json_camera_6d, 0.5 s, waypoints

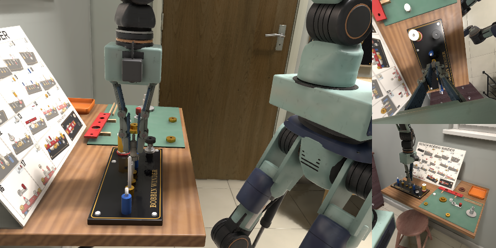R -101 33 599, -7 93 35, 100 4 9, 12. Base. Camera 1137, 7 -93 -35
{"arm": {"position": [-0.101, 0.033, 0.599], "rotation": [-0.071, -0.358, 0.931, 0.995, 0.039, 0.091], "gripper": 0.012}, "base": [0.000, 0.000, 0.000]}

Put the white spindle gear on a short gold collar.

{"arm": {"position": [-0.103, 0.043, 0.603], "rotation": [-0.071, -0.358, 0.931, 0.995, 0.040, 0.091], "gripper": 0.009}, "base": [0.000, 0.000, 0.000]}
